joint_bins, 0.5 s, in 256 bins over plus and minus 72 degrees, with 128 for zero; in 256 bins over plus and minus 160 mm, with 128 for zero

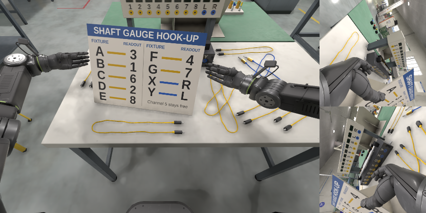R joints 95 68 -120 108 74 16 130, 562 -187 167, 26 95 17, 85 -14 -50, 59, tips 13 4 105, 18 76 105, 3 75 105, -10 76 102, -24 77 91. L joints 55 40 -27 41 125 -77 35, 642 309 164, -6 -98 17, -85 14 51, 59, tips 13 -4 105, 18 -76 105, 3 -75 105, -10 -76 102, -24 -77 91. Torso joints 696. Base. Head 0 53. Camera 129 0 508, 60 0 -80, 0 -100 0

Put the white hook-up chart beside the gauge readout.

123 126 135 129 141 125 115 161 128 131 128 128 124 128 128 124 128 128 124 128 129 122 129 123 129 129 140 128 134 134 161 128 125 128 128 132 128 128 132 128 128 132 128 128 134 129 128 128 128 128 128 128
